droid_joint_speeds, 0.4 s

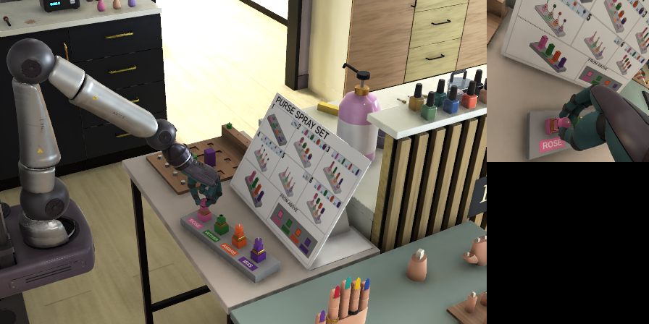R joints -14 4 -23 125 -16 18 24, 453 -65 87, -6 1 -100, 94 -34 -6, 10, tips 13 34 124, 24 59 125, 6 58 125, -10 43 56, -22 41 51. Torso joints 558. Base. Camera -84 -1344 1033, 39 76 -51, 89 -45 1

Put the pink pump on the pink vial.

[-0.82, 0.23, -0.58, -0.18, -0.42, 0.67, 1.64, 1.00, 0.000, 0.000, 0.000, 0.000, 0.000, 0.000, 0.000, 0.000, 0.000, 0.000, 0.000, 0.000, 0.000, 0.000, 0.000, 0.000, 0.000, 0.000, 0.000]
